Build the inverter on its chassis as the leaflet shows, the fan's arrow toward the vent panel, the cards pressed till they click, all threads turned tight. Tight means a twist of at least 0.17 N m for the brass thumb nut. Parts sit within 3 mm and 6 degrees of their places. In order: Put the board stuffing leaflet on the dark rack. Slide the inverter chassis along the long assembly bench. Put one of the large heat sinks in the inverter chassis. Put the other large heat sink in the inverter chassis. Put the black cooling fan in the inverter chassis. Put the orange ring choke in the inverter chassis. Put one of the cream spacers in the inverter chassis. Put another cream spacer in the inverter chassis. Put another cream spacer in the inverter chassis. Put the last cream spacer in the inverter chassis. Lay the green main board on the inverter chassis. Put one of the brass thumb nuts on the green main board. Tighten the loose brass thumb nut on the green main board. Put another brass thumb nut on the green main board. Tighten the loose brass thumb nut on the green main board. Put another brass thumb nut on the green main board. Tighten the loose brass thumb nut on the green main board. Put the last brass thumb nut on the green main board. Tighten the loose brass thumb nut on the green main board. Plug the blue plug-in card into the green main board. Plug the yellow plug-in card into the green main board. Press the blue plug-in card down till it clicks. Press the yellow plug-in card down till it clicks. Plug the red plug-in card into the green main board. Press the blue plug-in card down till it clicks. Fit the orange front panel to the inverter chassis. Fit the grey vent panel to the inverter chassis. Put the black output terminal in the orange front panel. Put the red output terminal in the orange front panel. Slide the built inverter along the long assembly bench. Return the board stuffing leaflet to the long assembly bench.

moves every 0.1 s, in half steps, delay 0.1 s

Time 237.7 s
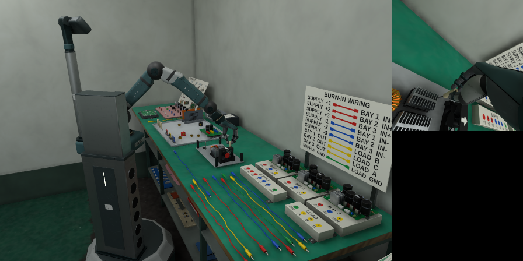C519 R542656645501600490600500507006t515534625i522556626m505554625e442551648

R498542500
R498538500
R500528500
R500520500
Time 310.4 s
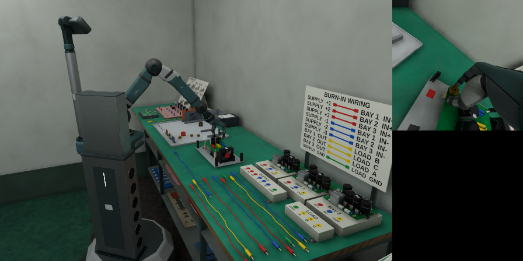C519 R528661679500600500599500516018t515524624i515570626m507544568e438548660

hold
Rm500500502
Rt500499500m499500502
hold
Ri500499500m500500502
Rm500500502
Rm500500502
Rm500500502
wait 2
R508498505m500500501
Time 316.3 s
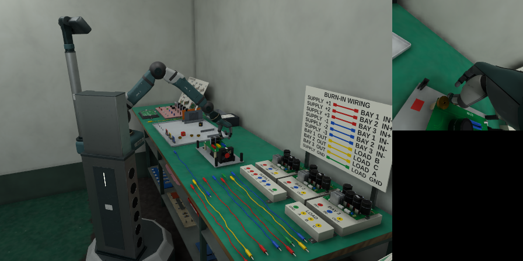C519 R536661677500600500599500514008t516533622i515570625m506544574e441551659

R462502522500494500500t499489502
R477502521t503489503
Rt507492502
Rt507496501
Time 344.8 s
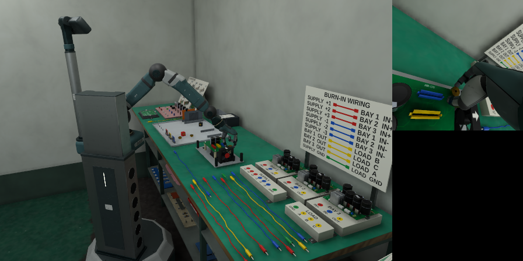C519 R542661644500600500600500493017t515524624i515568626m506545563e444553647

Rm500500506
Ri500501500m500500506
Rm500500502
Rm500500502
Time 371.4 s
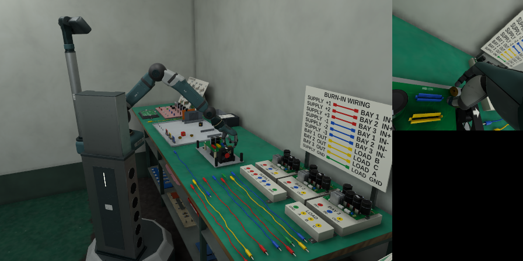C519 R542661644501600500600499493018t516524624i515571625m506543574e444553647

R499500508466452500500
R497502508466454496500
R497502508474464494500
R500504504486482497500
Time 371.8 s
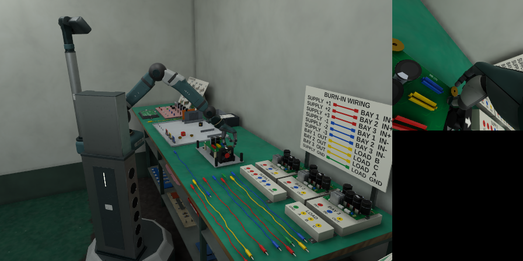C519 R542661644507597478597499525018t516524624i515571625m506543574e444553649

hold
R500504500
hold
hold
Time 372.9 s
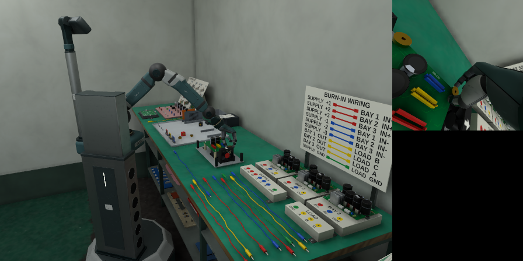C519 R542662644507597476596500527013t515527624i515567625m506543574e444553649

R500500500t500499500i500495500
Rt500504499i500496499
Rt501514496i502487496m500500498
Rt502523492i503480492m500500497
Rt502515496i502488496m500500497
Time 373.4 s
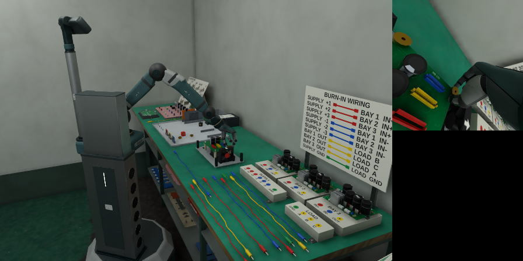C519 R542662645507597476596500527009t515529624i515563625m506543574e444553649

Rt501510497i501491497m500500497
Rm500500497
Rm500500497
Rm500500497
hold
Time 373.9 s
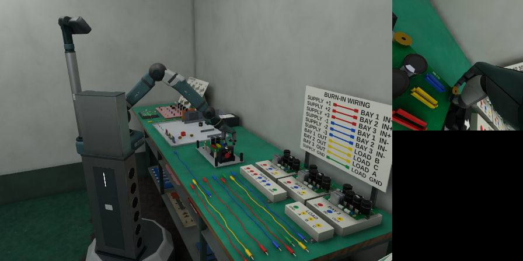C519 R542662644507597476596500527009t515530624i515563625m507544568e444553649

R500498498504506500500m500500497
R502498498512516503500
R502498496518524503500m500500497
R500498494520526503500
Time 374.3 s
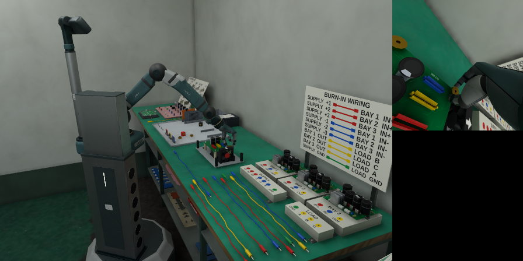C519 R542662644504598481598499520009t515529624i515563625m507544565e444553648

R500498494520526503500
R500498496520528501500m500501499
R500498496520528499500
R500498494518528499500
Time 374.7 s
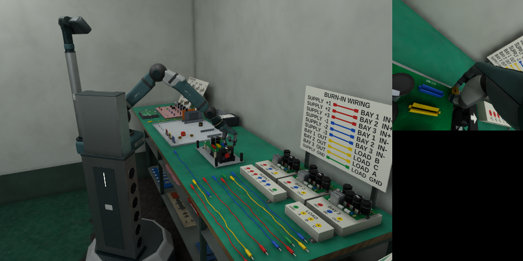C519 R542662644501600495600499500009t515530624i515563625m507544563e445554648

R498500494518526499500
R498500494518528497500
R498500494520528495500
R496500494518526495500t502512497i502489497
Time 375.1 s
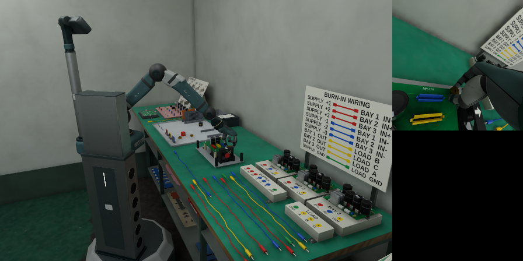C519 R542662644502600509598499480009t515530624i515563625m507545563e444553647

R496500496518526495500t501514496i502487496
R496500496518526495500t502517495i503484495
R496500496514520495500t501519494i503482494
Rt501516495i502484495m500501499
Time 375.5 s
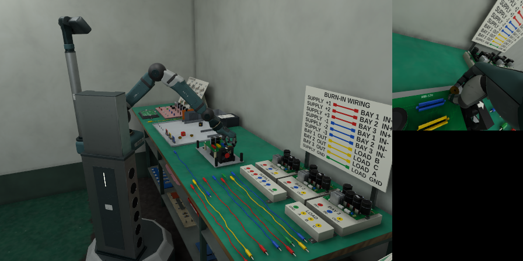C519 R542662644510597522592500461008t516530624i516563625m507545563e443553646

Rt501518494i502482493
R500500500500500500500t502520493i503480492
Rt502523492i504478491
hold
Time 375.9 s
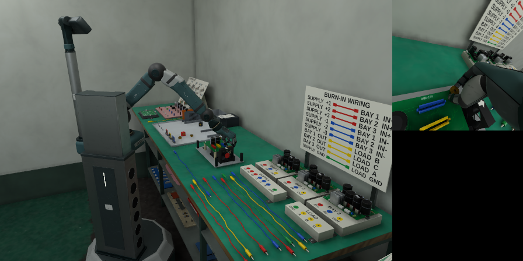C519 R542662643510597523592500460009t516530624i516563625m507546562e443553646

Rt501512497i502489497
Rt500500499i499500500
Rt500498500i500502500
Rt500496500i500504500
Rt500496500i500504500
hold
Ri500501500
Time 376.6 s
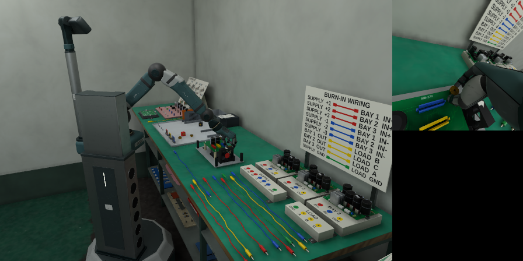C519 R542662643510597523592500460015t516526624i515567625m507546562e443553646

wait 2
Rt500499500i500501500m500499505
Rm500498507
Ri500502500m500499508
Rt500499500m499499507
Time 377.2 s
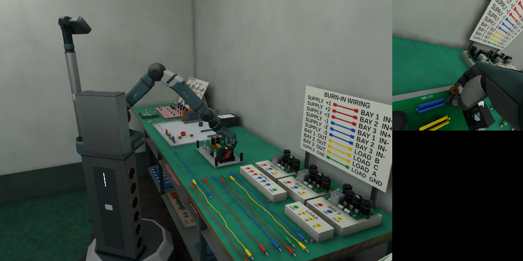C519 R542662643510597523592500460017t516524624i515569625m507544566e443553646

R500498500496496502500
R500496500490486503500m500500502
R502494502486480505500m500500502
R502496504484478505500
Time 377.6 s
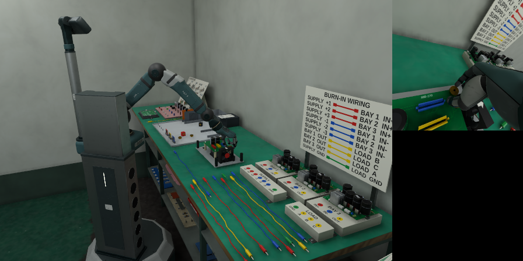C519 R542661643508598520593499464018t516524624i515570625m506543573e443553646

R502500504484478505500
R502500506484476505500
R502500506484476503500
R502500504484476503500
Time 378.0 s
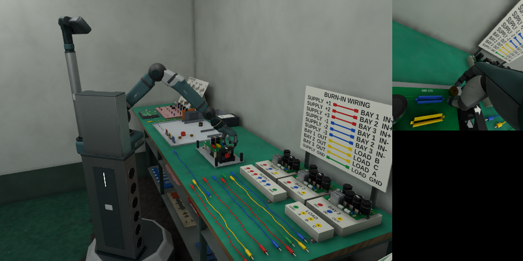C519 R542661644502600509598500480018t515524624i515570625m506543574e444553647

R504500502488482501500
R508500501494490502500
R515502509498496500500
R521500521500496500500
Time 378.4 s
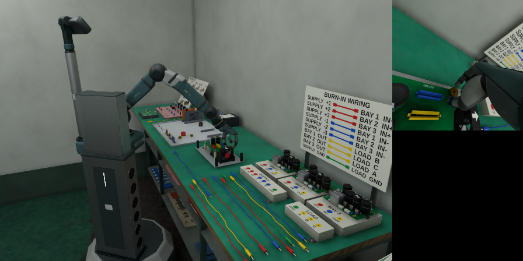C519 R543661644500600500600500493018t515524624i515570625m506543574e445554647

R528500524500496500500
R539500513t500503500
R540500495t500505500
R532500476500504498500t498505500
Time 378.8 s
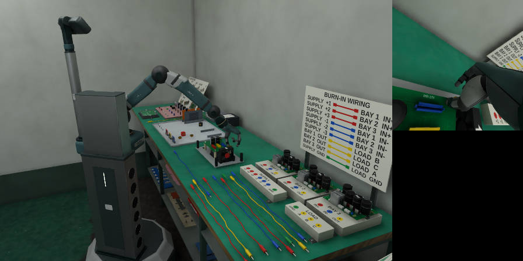C519 R550661648500600500600500495022t517520624i515570625m506543574e449558648

R514498463500506498500t496505500
R493500461500508500500t494503500
R474502470t494500500
R461500487t496497500
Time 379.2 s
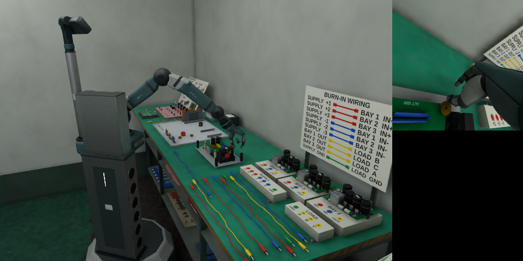C519 R551661641500600500600500491014t515528624i515570625m506543574e449558646

R459502507t498495500
R466500526500496500500t501494500
R486500535500494500500t503494501
R507500539500494500500t506495501
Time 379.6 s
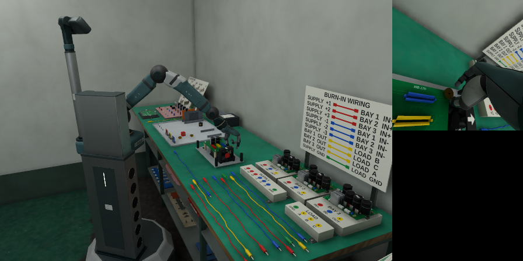C519 R545661642501600500600499492016t509526623i515570625m506543574e446555646

R526500528500496500500t506499501
R539500515t505503500
R540500495t503505500
R532500476500504500500t500506499
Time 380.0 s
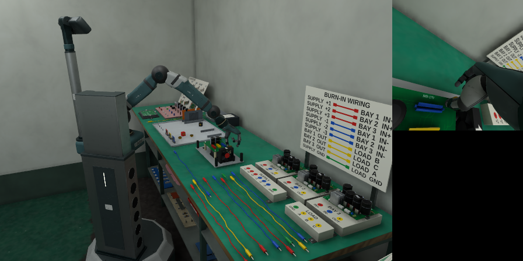C519 R548661648500600500600500495024t517517625i515570625m506543574e448557648

R514498463500506500500t498506499
R493500461500506500500t495504499
R474502470500504500500t493501500
R459502487t493497500
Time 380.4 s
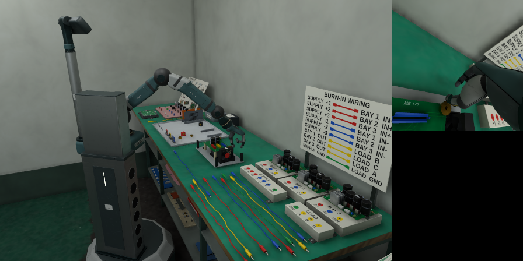C519 R551661641500600500600500491013t519529623i515570625m506543574e449558646

R457502507t495494501
R464502526500496500500t498490502
R474500530492484499500t501489502
R480498523480468501500t506491502
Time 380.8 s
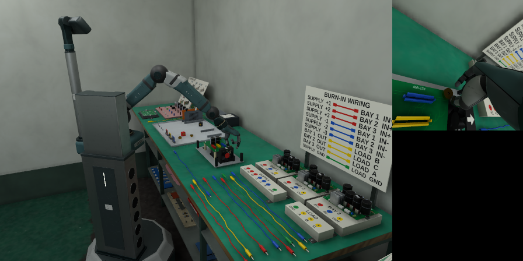C519 R545661641501600500600499492014t508528623i515570625m506543574e446555646

R487496511470458498500t505496501
R493498508466454496500t503501500
R496502506474464496500t502503499
R500506504486482497500
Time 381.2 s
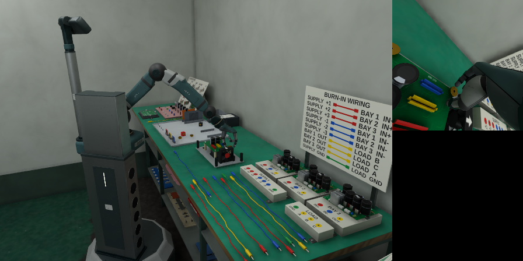C519 R542661644505598481598499519022t514519625i515570625m506543574e444553648

Rt500502500
hold
hold
hold
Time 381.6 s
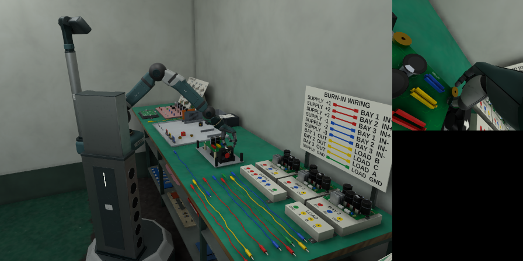C519 R542662645507597476596499527019t515523625i515570625m506543574e444553649

hold
Rt500505500i500496500
hold
Rt500505500
Rt500505500i500496500
Rt500500499i500496500
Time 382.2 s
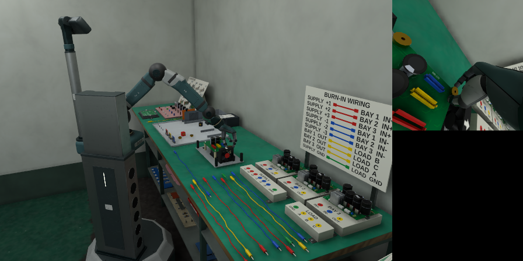C519 R542662644507597476596499527012t515527625i516566625m506543574e444553649

R500500500t500499499
Rt500502499i499500500
Rt501512498i501492498m500500499
Rt502521494i503483494m500500497
Rt502526492i504477491
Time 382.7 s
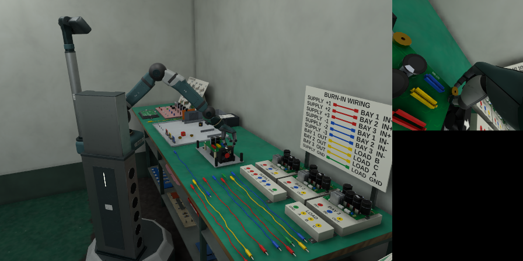C519 R542662644507597476596499527011t515528624i515565625m506543574e444553649

Rt502524492m500500497
Rm500500497
Rm500500497
Rm500500497
Rm500500497
R502500498504506502500
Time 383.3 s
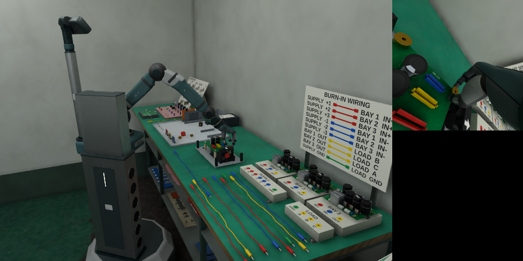C519 R542662645507597476596499527008t516530624i517563625m506543568e444553649

R502500496512516503500m500500497
R502500494518524503500
R502500494520526503500
R502500494520528503500m500501498
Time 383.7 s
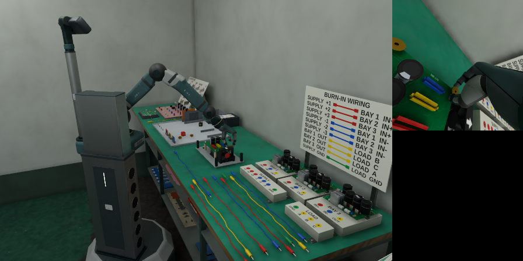C519 R542662645503599484599500515008t515530624i517563625m506543565e444553648

R501498492520528501500
R501500492520528499500
R499500492520528499500
R498500494520528499500t505524491m500501499
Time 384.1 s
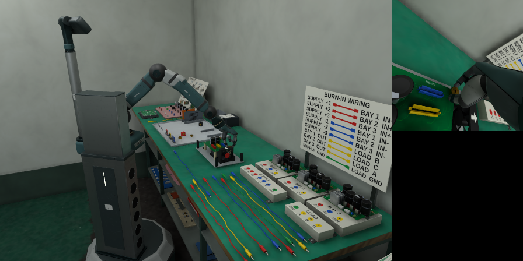C519 R542662644501600497600499498008t514530624i517563625m506544563e445554647

R498500494520528497500
R498500494520528495500
R498500494518528495500
R498500494518526495500
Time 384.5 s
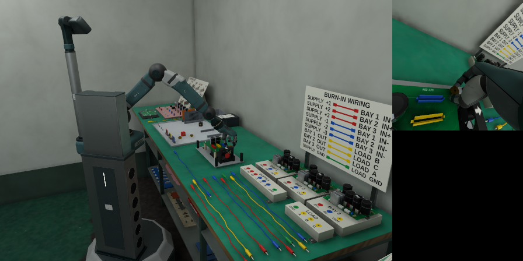C519 R542662644504599512597499475008t513531624i517563625m506545562e444553646

R496502494518526495500t507523492
R498502496514520495500
R498500496
Rt508523492
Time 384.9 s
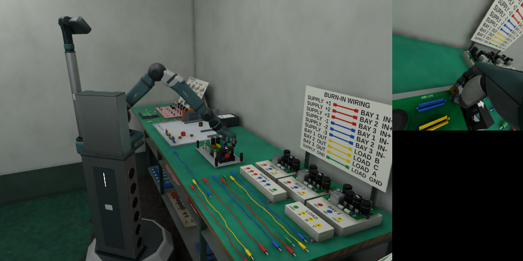C519 R542662644510597523592500460008t513531624i517563625m506545562e443553646

hold
hold
Rt504512497i501489497
Rt499500500i500499500
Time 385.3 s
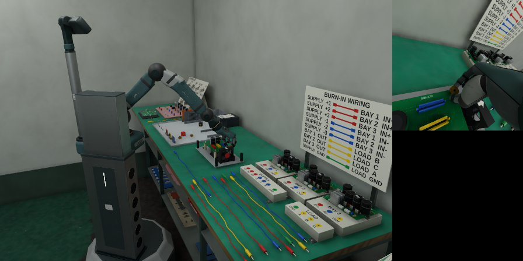C519 R542662643510597523592500460008t514531624i517563625m506545562e443553646

Rt499498500i500502500
Rt500496500i500504500
Rt500496500i500504500
hold
Rt501496500i499501500m500499504
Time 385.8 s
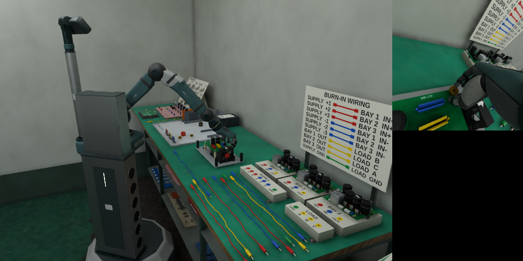C519 R542662643510597523592500460015t513526624i517568625m506545562e443553646

Rm500499505
Ri499501500m500499505
Rt501499500m500499505
Ri499502500m500499505
